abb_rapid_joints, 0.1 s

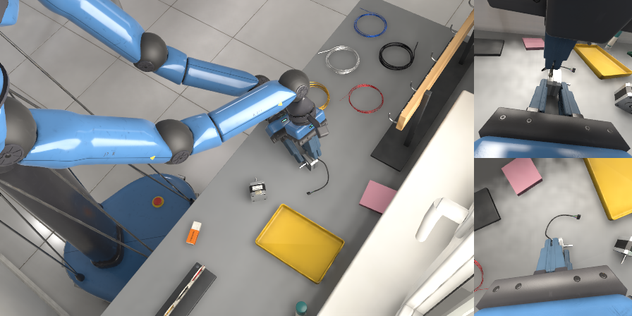R joints -22 36 53 -22 -87 -99, 639 -74 70, 18 -33 -93, -85 -53 2, 2. L joints -10 24 41 82 -49 76, 618 -53 24, 40 -84 -37, -90 -44 0, 25. Torso joints 725. Camera 461 -679 1204, -2 48 -87, 99 -14 -10
T_ROB_R: MoveAbsJ [-22.4,36.3,52.8,-21.8,-86.7,-99.2], vmax, fine, tool0;
T_ROB_R: g_MoveTo 1.9;
T_ROB_L: MoveAbsJ [-10.4,24.4,40.8,81.8,-49.1,75.6], vmax, fine, tool0;
T_ROB_L: g_MoveTo 25.3;
Set_torso [725.2];

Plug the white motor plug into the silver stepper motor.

T_ROB_R: MoveAbsJ [-22.4,36.5,50.9,-22.0,-85.0,-98.7], vmax, fine, tool0;
T_ROB_R: g_MoveTo 0.0;
T_ROB_L: MoveAbsJ [-10.3,24.4,40.7,81.8,-49.3,75.4], vmax, fine, tool0;
T_ROB_L: g_MoveTo 0.0;
